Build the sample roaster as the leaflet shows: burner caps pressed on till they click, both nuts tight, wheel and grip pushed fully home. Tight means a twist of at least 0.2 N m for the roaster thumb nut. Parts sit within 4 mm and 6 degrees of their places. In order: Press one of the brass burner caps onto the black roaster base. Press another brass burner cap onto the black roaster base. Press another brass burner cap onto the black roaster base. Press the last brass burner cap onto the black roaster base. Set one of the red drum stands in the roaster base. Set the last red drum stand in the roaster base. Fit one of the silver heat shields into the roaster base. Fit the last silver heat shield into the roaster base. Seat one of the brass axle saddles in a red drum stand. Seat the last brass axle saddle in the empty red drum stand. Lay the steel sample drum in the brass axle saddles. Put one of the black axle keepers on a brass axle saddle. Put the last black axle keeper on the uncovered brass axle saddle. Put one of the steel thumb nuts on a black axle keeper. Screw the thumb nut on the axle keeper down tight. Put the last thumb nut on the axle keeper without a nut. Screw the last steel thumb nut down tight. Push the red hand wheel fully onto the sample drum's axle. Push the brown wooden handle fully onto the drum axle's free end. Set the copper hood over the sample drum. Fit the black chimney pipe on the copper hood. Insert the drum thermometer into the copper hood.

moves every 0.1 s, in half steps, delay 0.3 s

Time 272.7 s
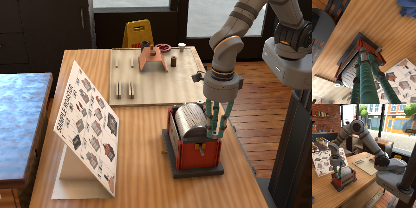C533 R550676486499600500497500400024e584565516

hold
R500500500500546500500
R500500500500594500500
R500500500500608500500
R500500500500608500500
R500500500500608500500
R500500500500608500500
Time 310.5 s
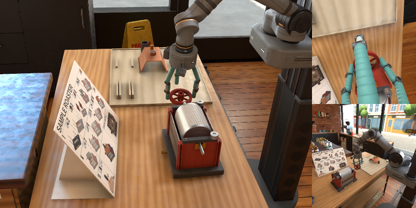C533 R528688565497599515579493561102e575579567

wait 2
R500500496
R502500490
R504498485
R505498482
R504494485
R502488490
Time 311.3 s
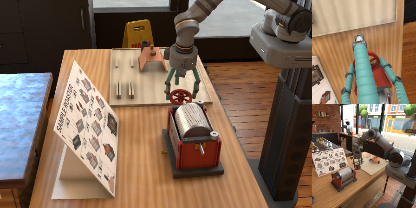C533 R528688564497599515579493561102e575579566

R502482495502500499500
R501480497
R501478497503502501500
R500478496
R501480493503500501500
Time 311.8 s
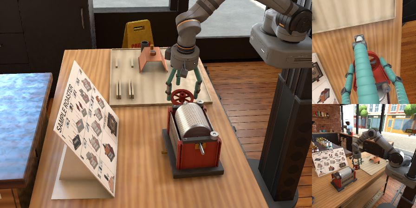C533 R529685561497599517579492561102e576578564

R502480490
R501482488502500499500
R503484488504500498500
R502486486504500500500
R503486483
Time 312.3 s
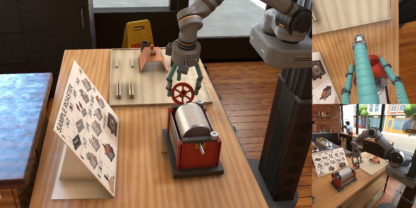C533 R529679559496598519580491560101e578576563

R502486481
R502488481502500499500
R503492483
R503494483501498502500
R502494486
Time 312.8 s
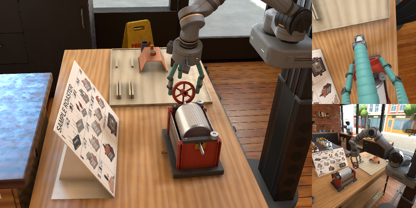C533 R529676556496597522580490559101e579575560

R503496492500500500500
R499500503
R498502514
R497506526498500501500
R497512530498500505500
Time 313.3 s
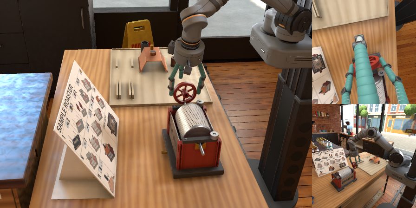C533 R530675552496597524580489559101e579576558

R498522523499500512500
R501530511500500515500
R501530502501500517500
R502524499500500515500
R503516501501500511500
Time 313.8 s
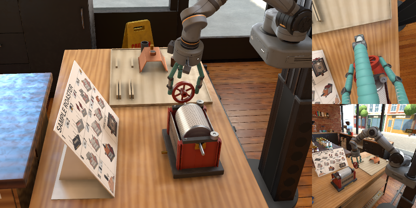C533 R529678558492597523580493560101e581575561

R500510500502500508500
R499508498
R500504500501500502500
hold
hold
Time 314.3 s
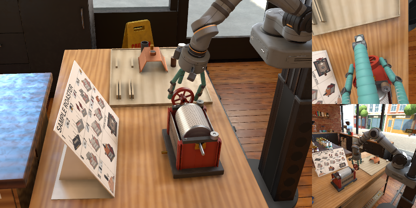C533 R529684558480595524580502559101e586577559

hold
hold
R502500499498504501500
R505500497498510501500
R508500494498510501500
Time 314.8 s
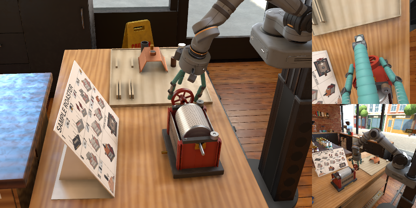C533 R529685558480595524580502559101e586577559

R505500491
R502500490
R502498490
R502498490
R502500490
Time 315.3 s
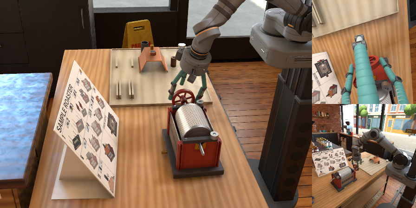C533 R530685556480595524584504555101e586578558

R502500490
R501498488
R501500488
hold
hold
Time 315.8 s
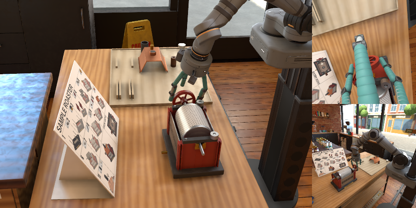C533 R531685554480595524584504555101e587578557

hold
R501498497
R501498493
R501500488
R499500489
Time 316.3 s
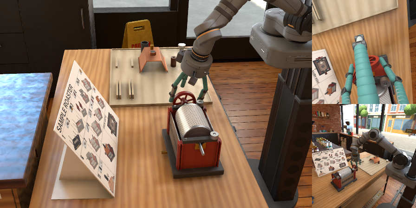C533 R531685553480595524584504555101e587578556

R499498489
R500498487
R500500487
R499500489
R499500489
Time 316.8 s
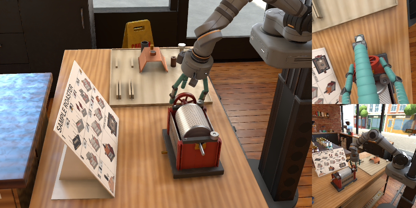C533 R531685550481595524584503555101e587579555

R501500488
R501498488
R503500488
hold
R503500488
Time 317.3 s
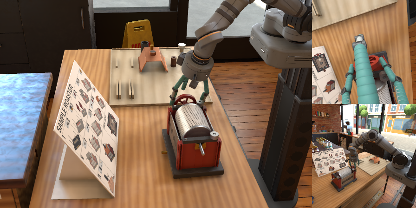C533 R531685548481595524584503554101e586580553

hold
hold
R501500497500500500500
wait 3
R500500500
hold
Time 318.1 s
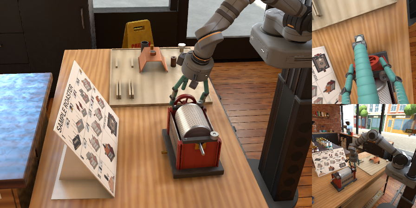C533 R531685548481595525584503554101e587580553

hold
hold
R500500500500500500510
hold
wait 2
R502498499
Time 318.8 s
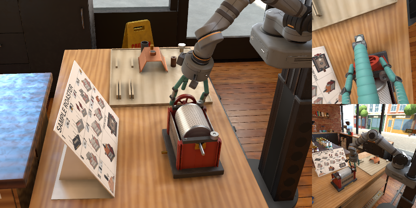C533 R531685548481595525584503554101e586580553

R503490492
R506480489
R507468492
R508456498497500499500
R510450502
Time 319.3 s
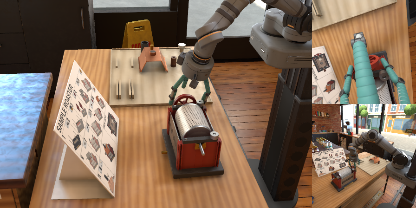C533 R532683547481595525584503554111e588579553

R507452510499500498496
R504468531498498496500
R497484561495496494491
R494498587492494493500
R496506599489492492493
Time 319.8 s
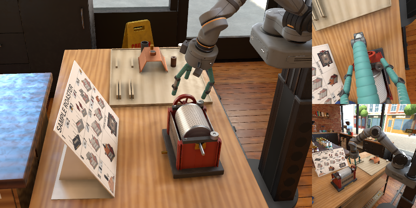C533 R534671547481595523583504555109e592571557

R496510601489492492500
R495512602489492492493
R495514602489492492500
R495514602489492492493
R495514602489492492500e469506565
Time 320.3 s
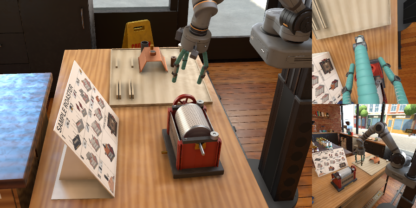C533 R533672572486598514580503561096e588564575

R495514602489492492493
R495514602489492492500
R495516602489490492493
R495516602489490492500
R495514602489492494493
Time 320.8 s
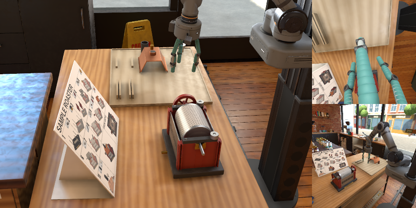C533 R531676601493600502575503566081e579565594

R495514602489492494500
R495516602489492494493
R495518602489492494500e466534582
R495516602489490494493
R496516601489490496500
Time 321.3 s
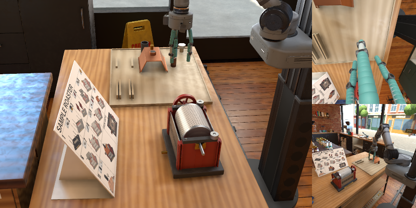C533 R530680629501600491569506572070e568570616

R495518602489492496493
R493520603489492496500
R495522597489492496495
R497522583489494496500
R496522568492496497500
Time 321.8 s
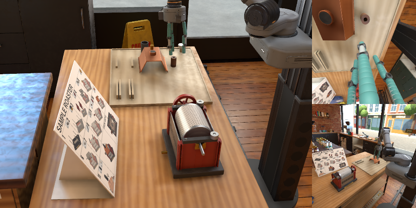C533 R528685658508598480563510577055e558581642

R498522543496498500500
R499520521
R499514507501498502500
R499510503
hold
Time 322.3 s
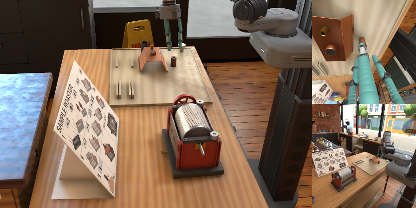C533 R528691676512595472560515579052e552591659

R500502500
hold
hold
hold
R500502500
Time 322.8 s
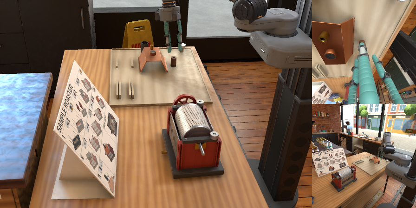C533 R528693677512596473559515579052e552591660

R500508500
R498516501
R497526504
R497534504
R498536501
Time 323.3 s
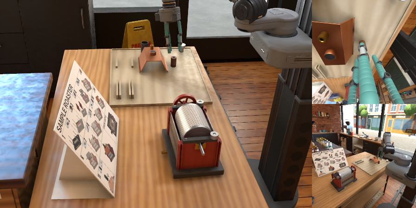C533 R527694677512596473559515579052e552593660

R500536500
R500536500
R501532502
R500522500
R500514500
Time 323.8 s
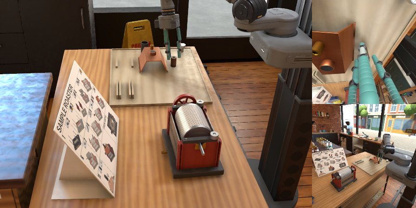C533 R527703677512595473559515579052e550598662

hold
hold
hold
R500500500500502500473
Re503504496
hold
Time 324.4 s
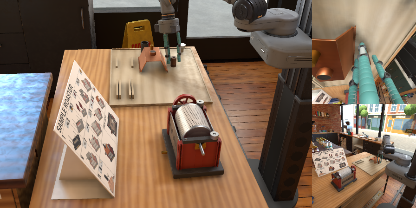C533 R527708677512596473559515579052e550601663

hold
hold
hold
hold
hold
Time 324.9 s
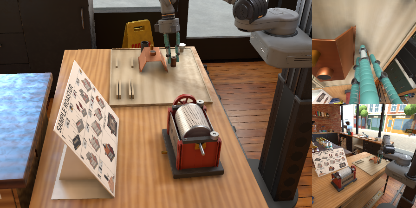C533 R527708677511596473560515579034e550602662

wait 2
R501494502
R500486500
R500478500
R500474500
R500480500
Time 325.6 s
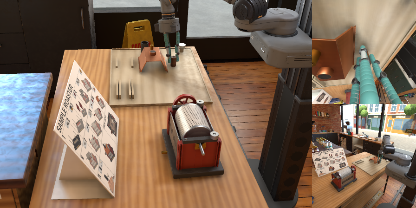C533 R527706677511596473560515579033e550601662

hold
hold
R500500500
hold
hold
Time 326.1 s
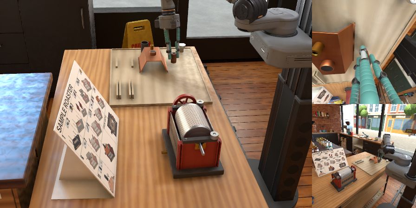C533 R527702677512596473560515579033e551598661

B500501500
B500508500
B500520500
B500533500
B500545500
B500554500
B500559500
